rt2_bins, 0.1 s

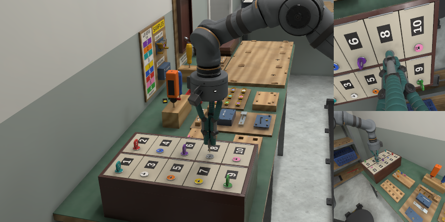R 561 94 186, 0 0 -100, -86 -51 0, 5. Base. Camera 315 1107 755, 31 -85 -41, -95 -32 -6

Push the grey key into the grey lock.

0 128 129 127 128 128 128 255 128 128 128
